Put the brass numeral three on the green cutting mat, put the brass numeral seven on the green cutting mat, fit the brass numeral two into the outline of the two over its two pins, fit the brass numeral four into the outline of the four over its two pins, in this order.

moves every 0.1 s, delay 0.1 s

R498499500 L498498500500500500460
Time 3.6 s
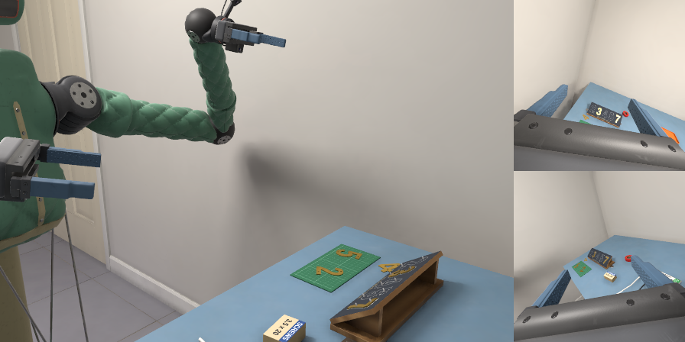C517 R444549410595519523522507403110e326643373 L510508546583517447447490415110e464584666

L501503496499499501500
L506510491498497503500
L512519483496494506500e511499489
R499499499 L517527477495492508500e518506479
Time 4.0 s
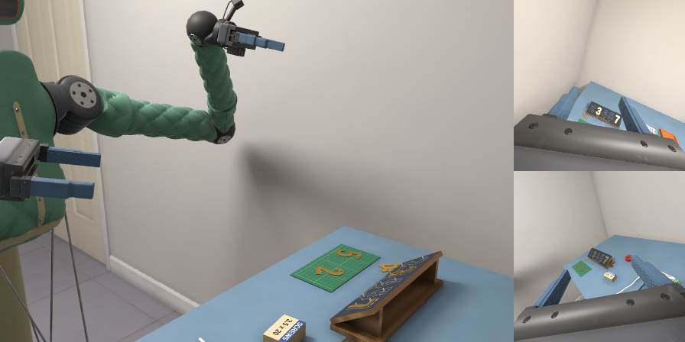C517 R443548410595519523522507403110e326643373 L513513543584520450452485414070e466584665

L520533473494491509500e522516468
L521534472494491509500e523524462
L521534472494490509500e523528457
L519534474494490509500e519529458
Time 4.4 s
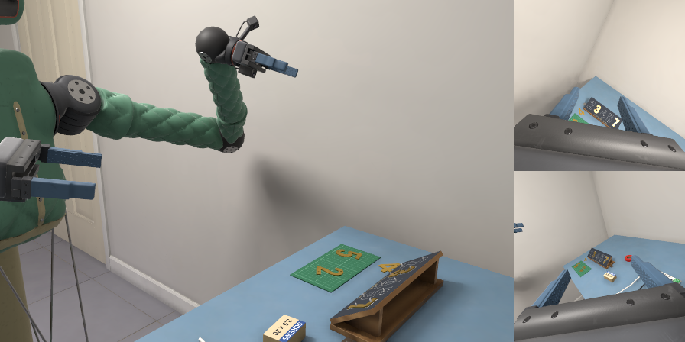C517 R444549410595519523522507403110e326643373 L523528531587527459467471410070e475592651

L519535473493491510500e516531456
L520535474493491510500e513530457
L520535474494491509500e510530458
L520535474494491509500
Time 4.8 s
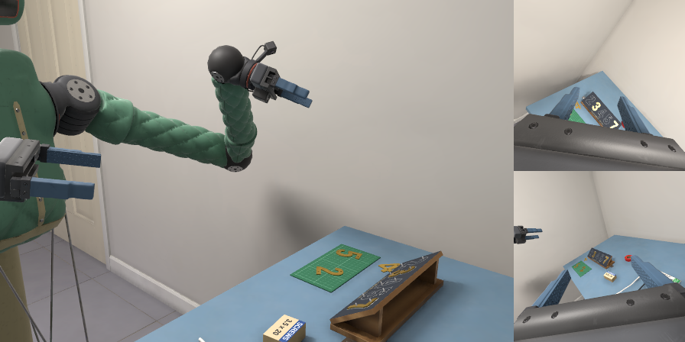C517 R444549410595519523522507403110e326643373 L531541521588535467482460410070e480601637

L519535474494491509500
L519534474494491509500
L520535474494491509500
L520536473494491509500e501525459
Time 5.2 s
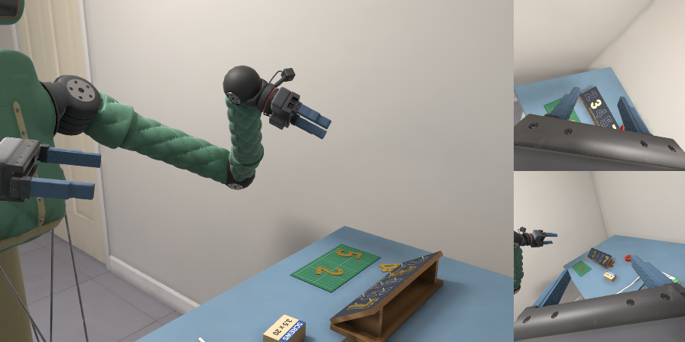C517 R444549410595519523522507403110e326642373 L541559509586546476502450413070e483613618

L519535474494491509500e500525459
L519535474494491509500
L520535475494491509500
L520536475494491509500
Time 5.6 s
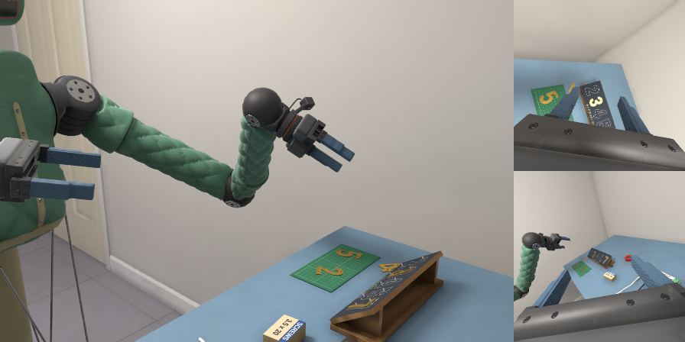C517 R444549410595519523522507403110e326643373 L550575498581556483521444420070e483622603

L520536475494491509500
L520536475494491508500
L519535475494491508500e494516463
L519537475494491509500e493516461
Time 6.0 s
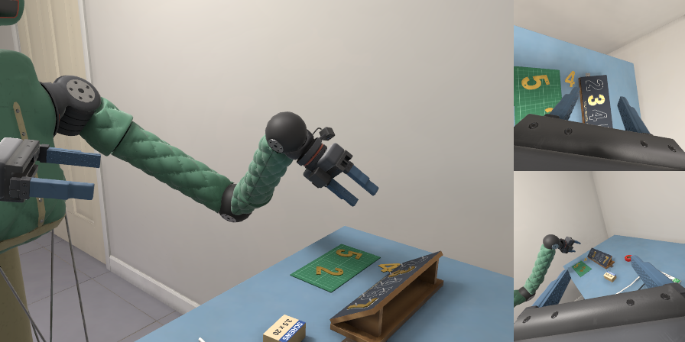C517 R443549410595519523522507403110e326643373 L559591487575565488539441429070e481629588

L519536476494491508500
L519536477494492508500
L517533479495493508500
L513526484496494506500
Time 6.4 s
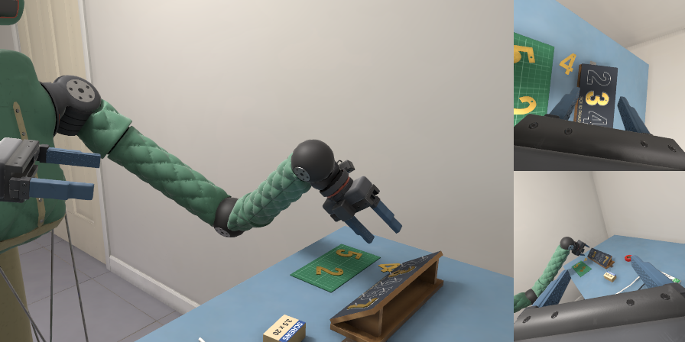C517 R443549410595519523522507403110e326643373 L568608476568573491554442439070e478633575

L510519488497495504500
L507513492497497503500
L504507495498498502500
hold
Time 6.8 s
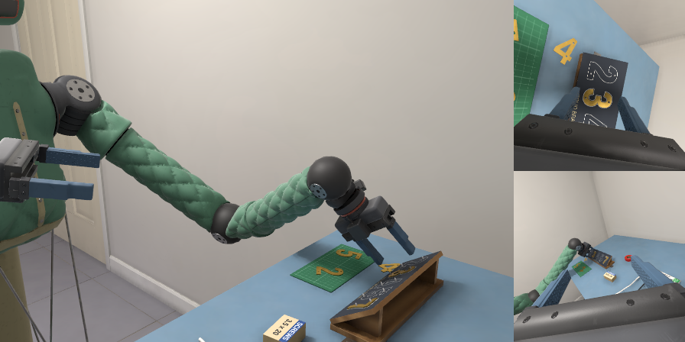C517 R443549410595519523522507403110e326642373 L571614472565576492560443444070e478634570

L500499501
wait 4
L499498502
L499497502
hold
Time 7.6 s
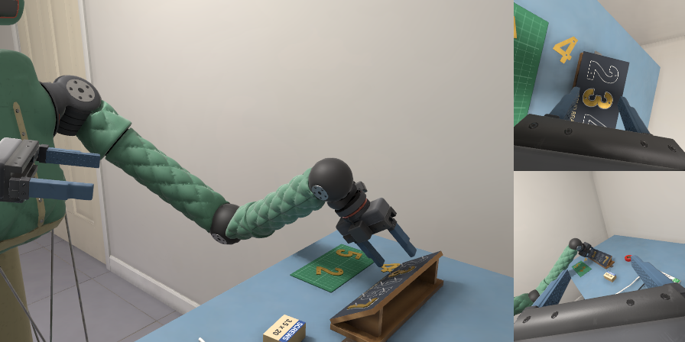C517 R443549410595519523522507403110e326643373 L571614472564576492561443445070e478634569

hold
hold
L503505498
L505510496
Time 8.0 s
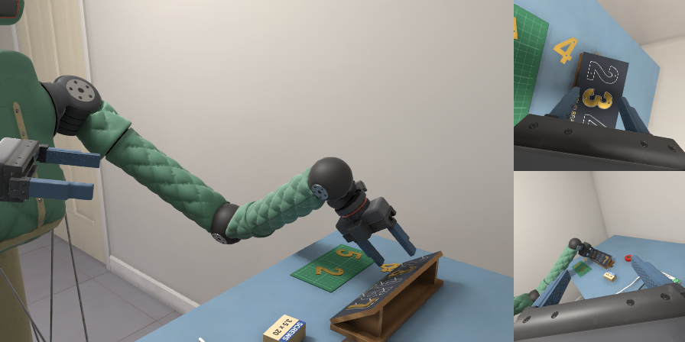C517 R443549410595519523522507403110e326643373 L572615472564576492561443445070e478634569

L505510495
L503506497
L502504498
L501502499
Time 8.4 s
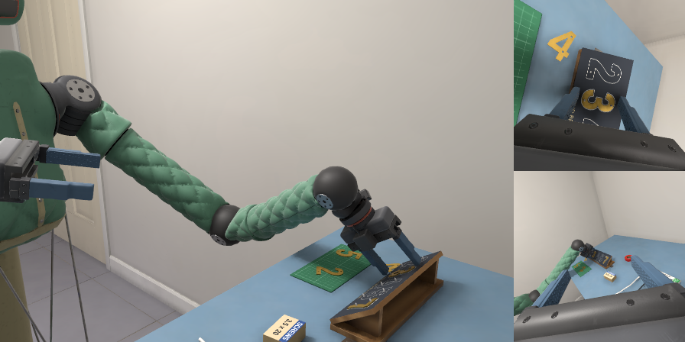C517 R443549410595519523522507403110e326643373 L574619470564576492561443445070e477635568

hold
hold
hold
L500499500500500500486
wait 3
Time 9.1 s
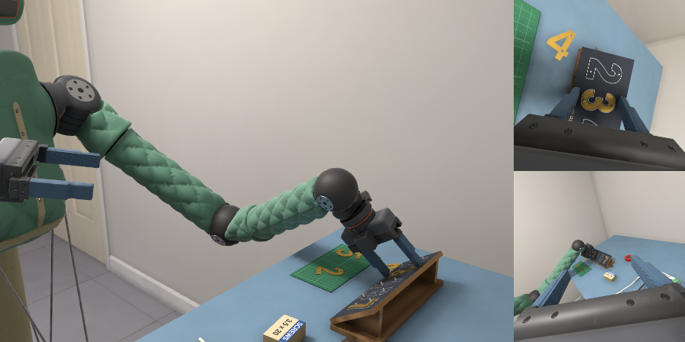C517 R443549410595519523522507403110e326643373 L574619470565576492561443445070e477635568

hold
hold
hold
L500500501500501500494
hold
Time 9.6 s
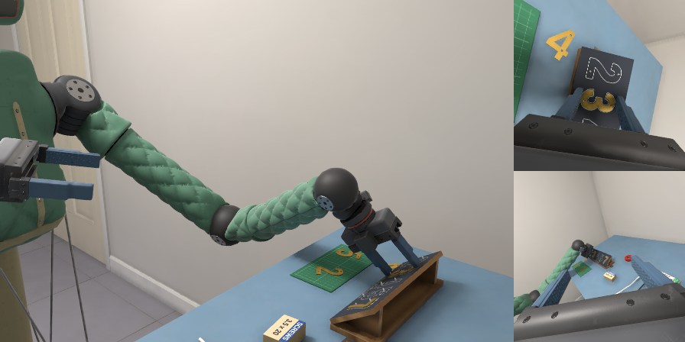C517 R443549410595519523522507403110e326643373 L574619470565576492560443445060e477635568

hold
L499498501
L498496502
L497493504
L495491505
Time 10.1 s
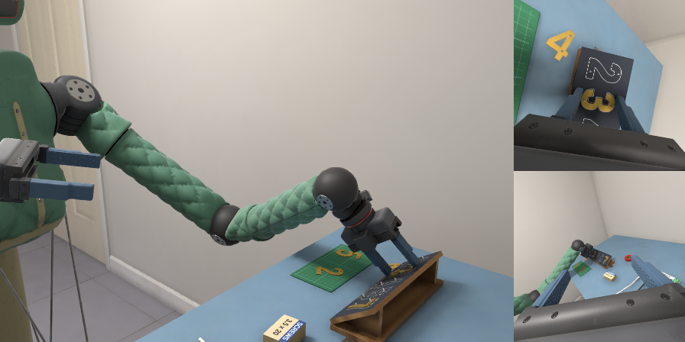C517 R444549409595519523522507403110e326643373 L574618470565576492560443444060e477635569

L494489506
L494489507
L492492510503500502500e501499498
L489497515506501506500
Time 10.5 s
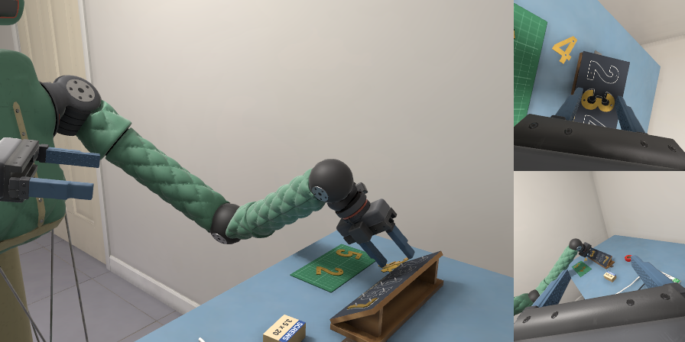C517 R443549410595519523522507403110e326643373 L571615473564577493561444443060e478634570

L484501522509503509500
L480503529512504512500
L478507532514504513500
L478509531514503513500
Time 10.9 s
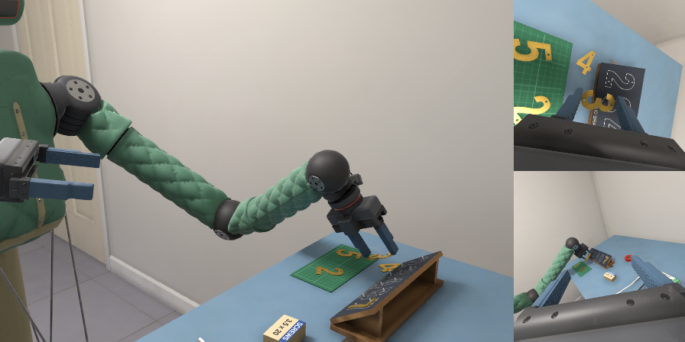C517 R443549410595519523522507403110e326643373 L563616484551586503565464433060e479632576

L480511528512503512500
L482510523510503511500e512480525
L484510521510503509500e524459542
L486510522509502509500e526452543
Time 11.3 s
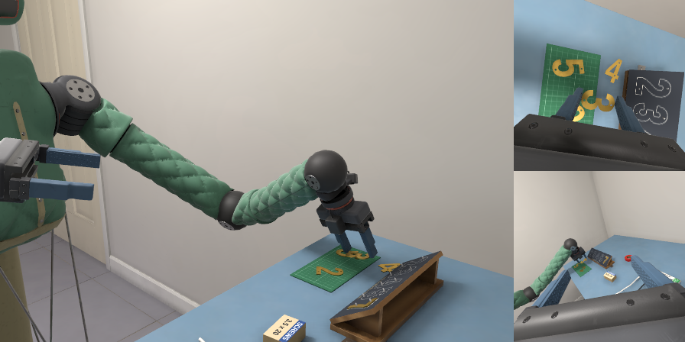C517 R443549410595519523522507403110e326642373 L555621494538591516565486425060e484624588

L487512521507502509500e519461532
L490510515505501507500e512473519
L492507510504501505500e507483510
L495502505e504492502
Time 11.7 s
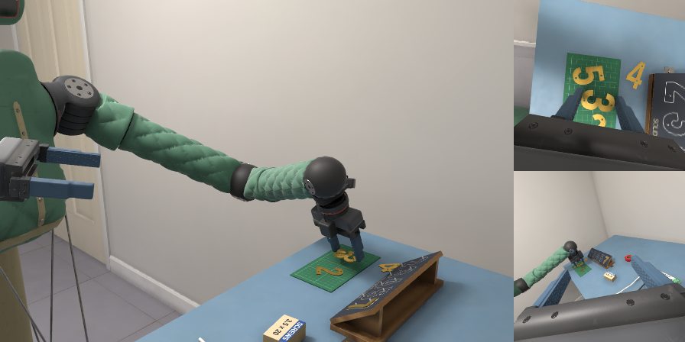C517 R444549410595519523522507403110e326642373 L551626500530593524564499423060e490611600

L498499502
hold
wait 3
L499498499
L499498498
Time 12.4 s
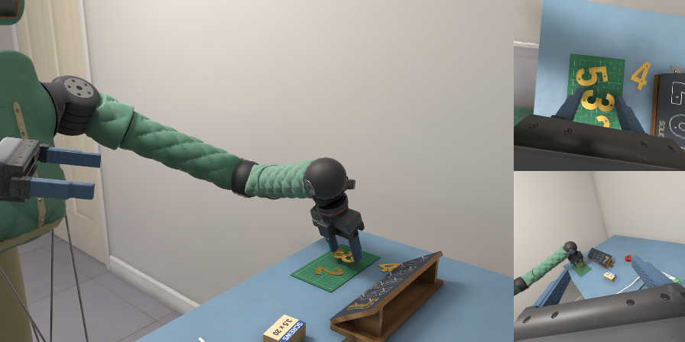C517 R444549410595519523522507403110e326643373 L551626501529593524564500423060e490610600

hold
hold
hold
L498503501e501498498
L498508501e502496501
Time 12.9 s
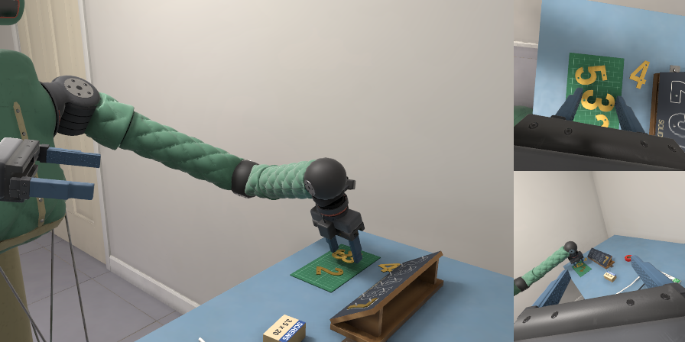C517 R443549410595519523522507403110e326643373 L551626500529593524564500423060e490610600

L499507501e503494501
L499504501e503494500
L499502500e504492500
Le504492499
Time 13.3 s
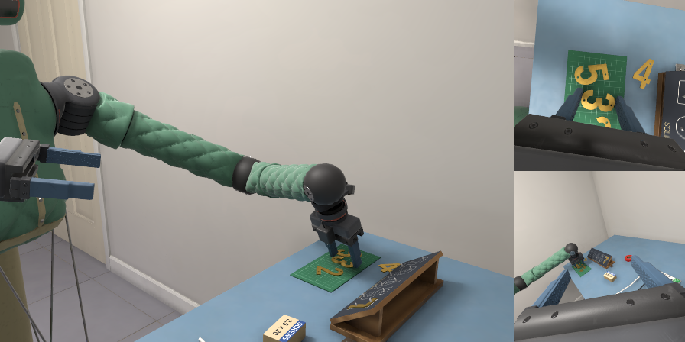C517 R444549410595519523522507403110e326642373 L551630500529593524564500423060e491608602

hold
L499499500
hold
hold
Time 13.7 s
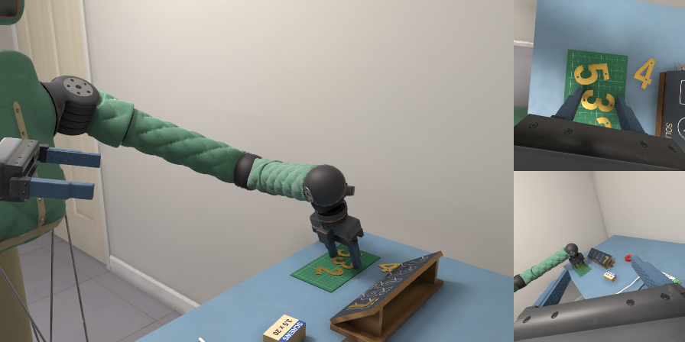C517 R443549410595519523522507403110e326642373 L551630500529593524564500423060e492605603

L499499501500501500510
L499499501500501500508
hold
hold
hold
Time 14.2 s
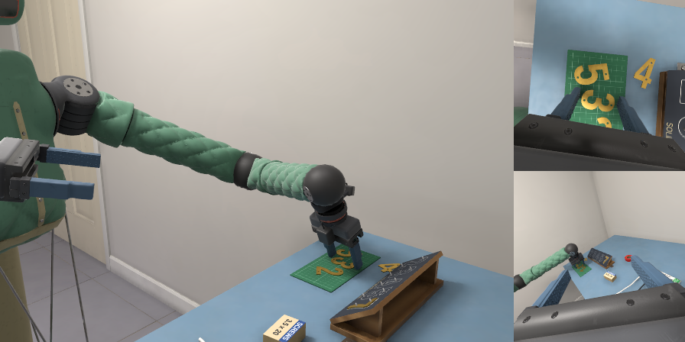C517 R443549410595519523522507403110e326642373 L551630500529593524563500423068e492605603

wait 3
L500496500500500500503e503496496
L500492500e505490497
L499486500e508482499
L498483499500499499500e509479499
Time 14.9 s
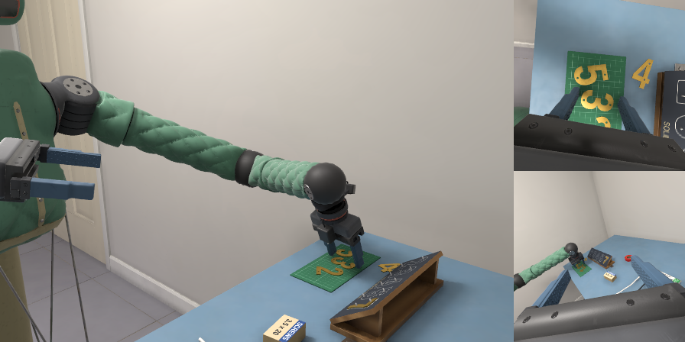C517 R444549410595519523522507403110e326642373 L551628500529593524563500423071e494601604

L498483491498499497500e510479495
L497486479495499496500e510481489
L495486466492498493500e510484480
L494484456490497491500e507495473
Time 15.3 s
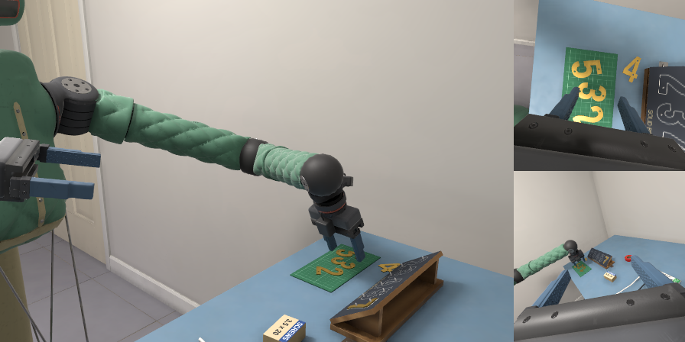C517 R444549410595519523522507403110e326642373 L550622492535592519565491424071e498592602

L493485450489497490500e505504466
L493487450489497490500
L493489450489497489500
L494490450488497489500
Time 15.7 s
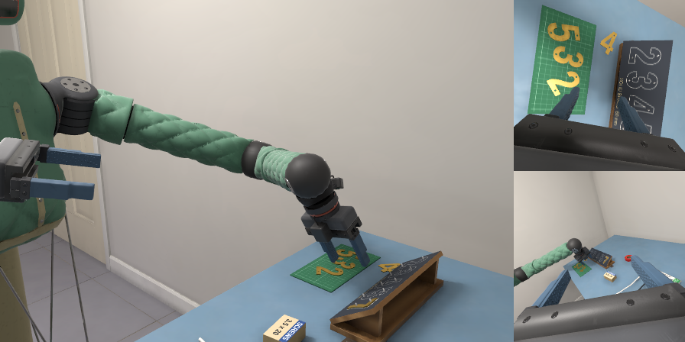C517 R444549410595519523522507403110e326643373 L548617473546589508566472430071e499593592

L494491450488497489500
L493493451489497490500
L494496458490497491500
L496498467492498492500
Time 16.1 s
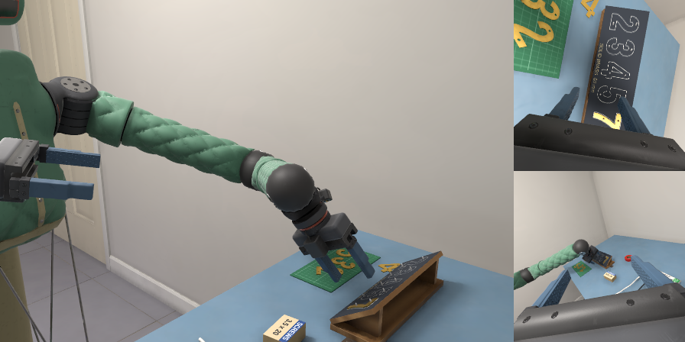C517 R443549410595519523522507403110e326642373 L545615452558581497563452439071e499597578

L497498477494498494500
L497498484496499496500
L498499492
L499499498499500499500
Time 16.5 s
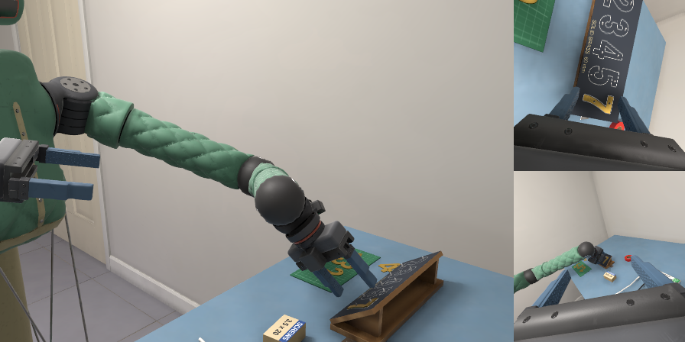C517 R443549409595519523522507403110e326642373 L544614442564576492561443444071e498599570

hold
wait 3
L500499502
L500499503
L500499503
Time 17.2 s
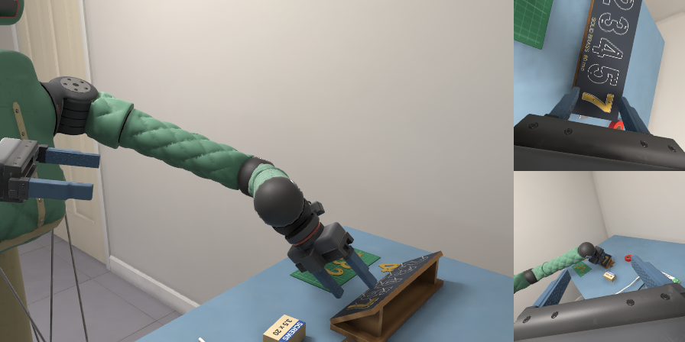C517 R443549409595519523522507403110e326642373 L544615442565576492560443445071e498599570

hold
hold
L502503498
L504508496
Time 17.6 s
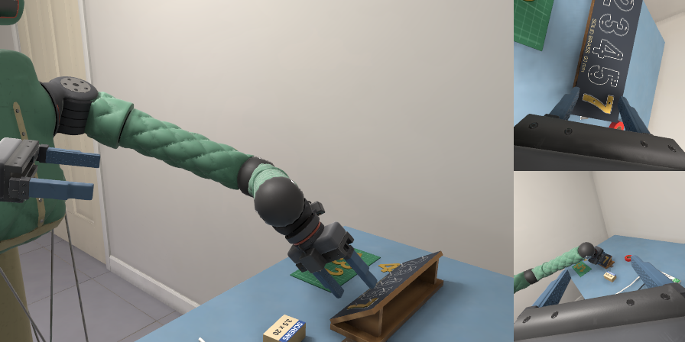C517 R443549410595519523522507403110e326642373 L545615443565576492560443445071e498600570

L504509496
L504506497
L502503498
L501502500
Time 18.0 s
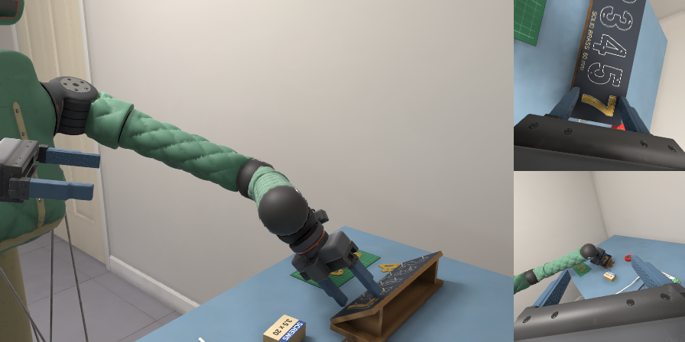C517 R443549409595519523522507403110e326642373 L546618441565576492560443445071e497601568

L501500501
hold
hold
L501499501500500500485
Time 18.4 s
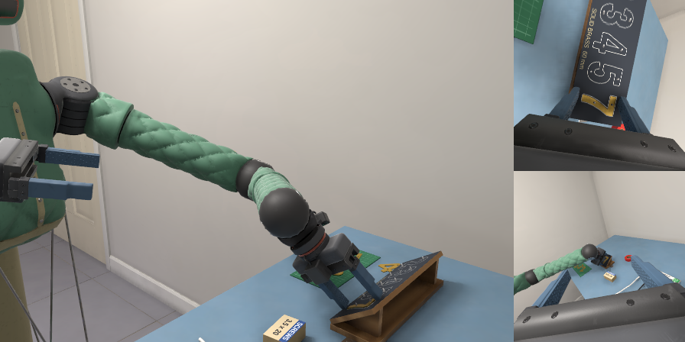C517 R443549409595519523522507403110e326642373 L547619440565576492560443445071e497601568

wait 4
L500500502500500500495
hold
hold
L499498502
L498496503
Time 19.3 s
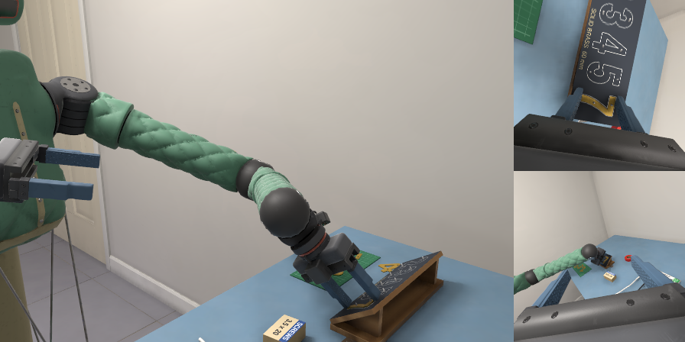C517 R443549409595519523522507403110e326643373 L547619440565576492560443445060e497601568

L496493504
L495491505
L494489506
L494489507500501500500
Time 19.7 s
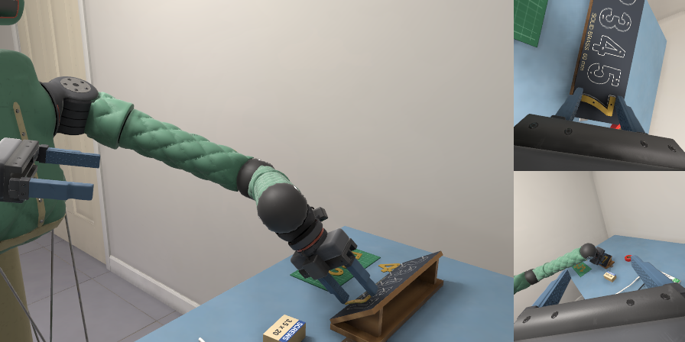C517 R443549410595519523522507403110e326642373 L545616442565576492560443444059e498600569

L495492511502505501500
L494497517505510502500
L493499526509517502500
L490501532512522503500
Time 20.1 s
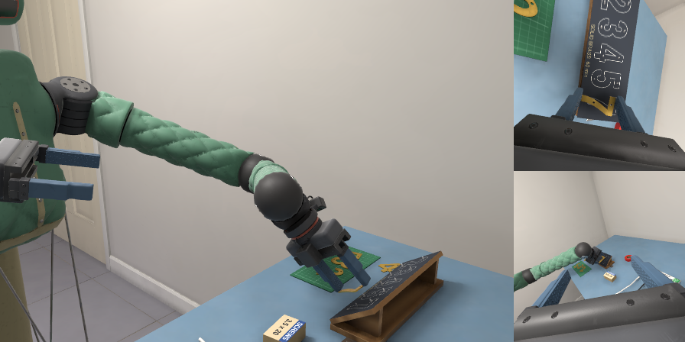C517 R443549409595519523522507403110e326642373 L543615448562578489552448432060e499598578

L490502537513524504500
L489504536513523504500
L489506536513524504500e500484538
L489507535513524504500e498486538
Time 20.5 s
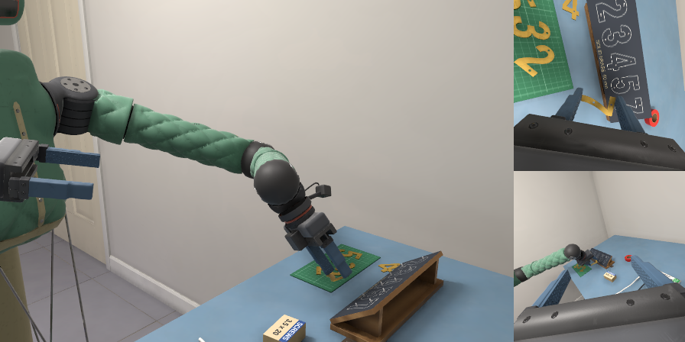C517 R443549410595519523522507403110e326642373 L539616461554583484530464412059e499593592

L490507536513524503500e497486533
L489509537514524503500
L489510535513524504500
L489511535513524504500
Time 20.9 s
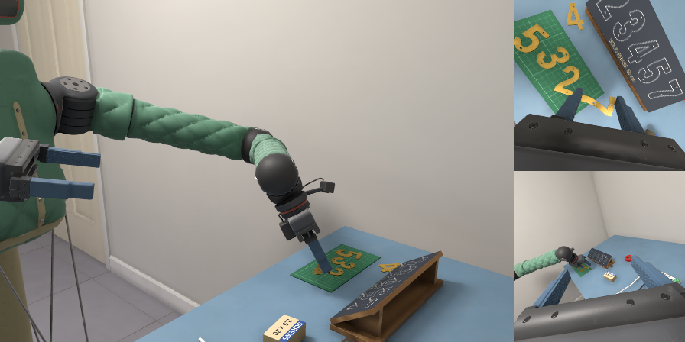C517 R443549410595519523522507403110e326642373 L534621479543589484493485401059e497585613

L491510529511519503500
L492510524509516502500
L494507516507512502500
L496505512505508501500
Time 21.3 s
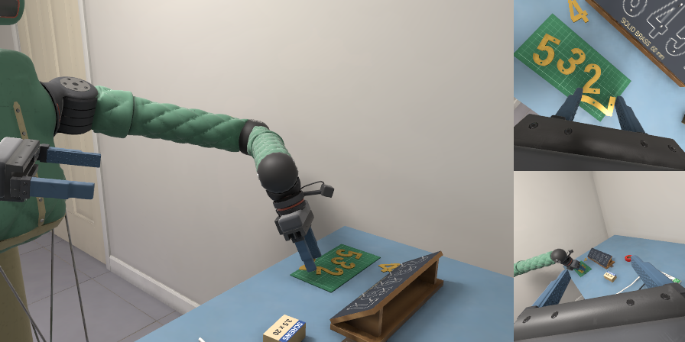C517 R444549410595519523522507403110e326642373 L531625488537592486471497404059e495582620

L497501506
L498499503501501500500
hold
hold
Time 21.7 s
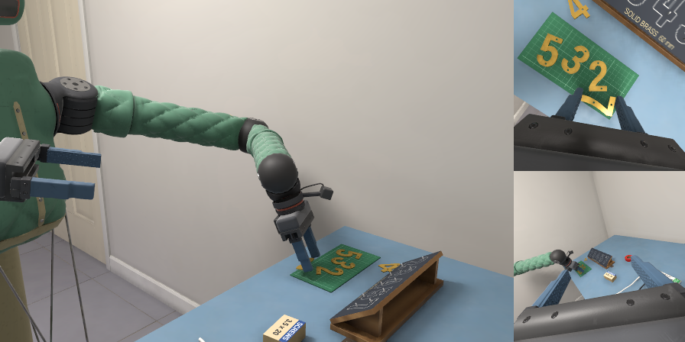C517 R444549410595519523522507403110e326642373 L530626491535593487466500406059e494581623

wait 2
L498498499
L498498498
hold
L499498499
hold
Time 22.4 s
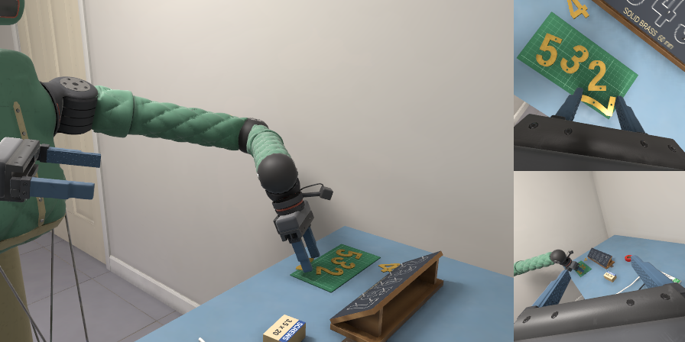C517 R444549410595519523522507403110e326642373 L530626490535593487466500406059e494582622

hold
L499503500
L499508500
L499508500
L499504500
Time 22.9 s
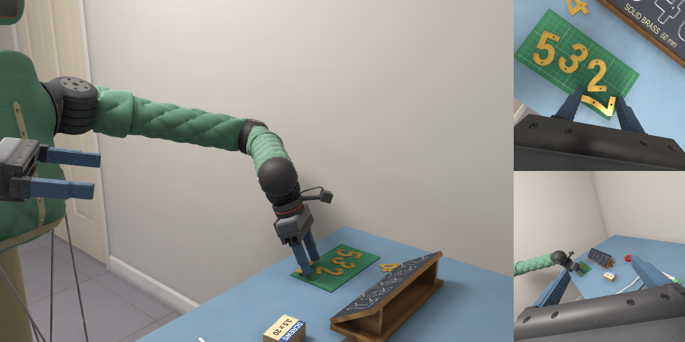C517 R444549410595519523522507403110e326642373 L530629490535593487466500406059e494583622

L499502500
hold
hold
L499499500500500500510
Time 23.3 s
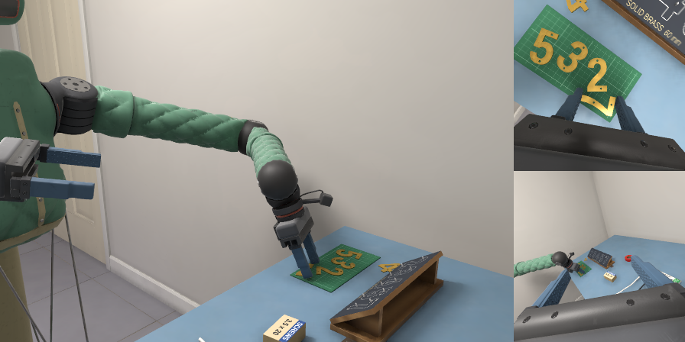C517 R443549410595519523522507403110e326642373 L530630490535593487466500406059e494583622

L499499500500500500508
hold
hold
hold
hold
